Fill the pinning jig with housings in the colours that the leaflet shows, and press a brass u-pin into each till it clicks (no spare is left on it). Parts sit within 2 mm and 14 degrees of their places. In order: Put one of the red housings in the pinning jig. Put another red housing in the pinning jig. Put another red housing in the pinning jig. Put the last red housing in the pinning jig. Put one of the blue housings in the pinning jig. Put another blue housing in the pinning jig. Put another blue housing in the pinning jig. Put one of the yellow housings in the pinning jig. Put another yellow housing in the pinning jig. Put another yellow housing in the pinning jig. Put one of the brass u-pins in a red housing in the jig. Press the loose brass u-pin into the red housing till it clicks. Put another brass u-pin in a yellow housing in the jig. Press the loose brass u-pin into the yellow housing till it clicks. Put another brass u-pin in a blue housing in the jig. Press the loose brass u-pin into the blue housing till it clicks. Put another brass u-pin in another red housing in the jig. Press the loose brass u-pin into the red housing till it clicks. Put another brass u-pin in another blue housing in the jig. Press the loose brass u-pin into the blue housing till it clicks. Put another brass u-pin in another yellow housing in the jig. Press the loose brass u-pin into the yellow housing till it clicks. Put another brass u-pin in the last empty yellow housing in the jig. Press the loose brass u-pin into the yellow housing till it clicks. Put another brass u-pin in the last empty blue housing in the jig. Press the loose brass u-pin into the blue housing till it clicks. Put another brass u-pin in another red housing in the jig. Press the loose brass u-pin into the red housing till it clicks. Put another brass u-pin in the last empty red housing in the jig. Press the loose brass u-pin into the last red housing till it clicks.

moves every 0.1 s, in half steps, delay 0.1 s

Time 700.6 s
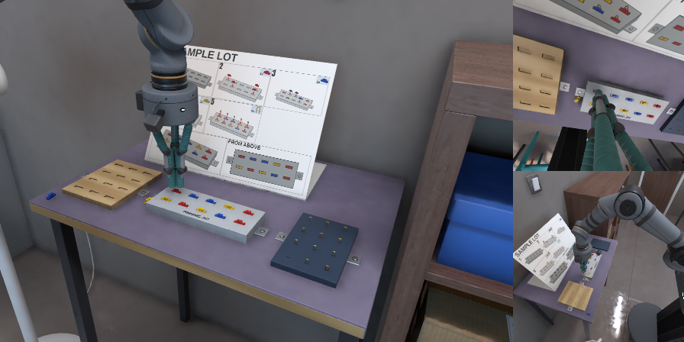C528 R463597425500600500582500557002e446485384

R500506500
R500506500
R500504500
R500504500
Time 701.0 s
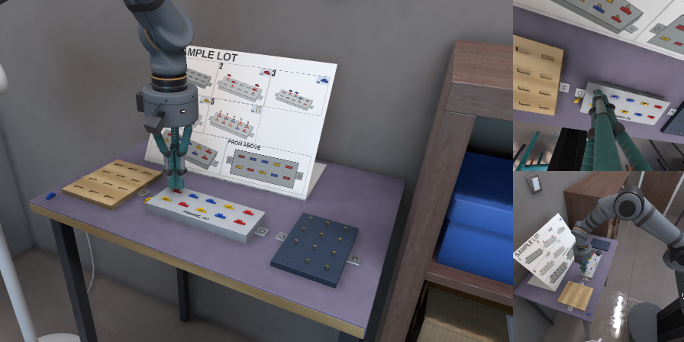C528 R463598425500600500582500557002e446486384

R500504500
R500504500
hold
hold
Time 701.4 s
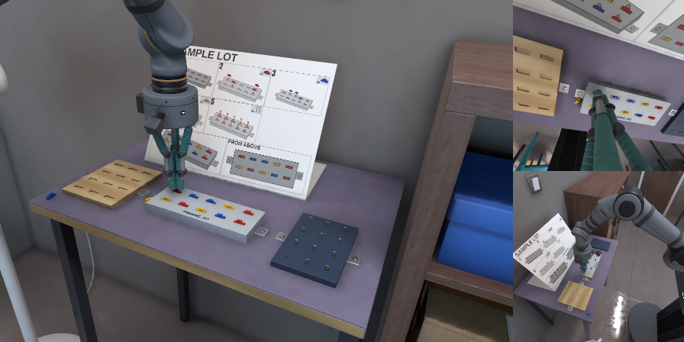C528 R463599425500600500582500557002e446486384

hold
R500504500
R500506500
hold
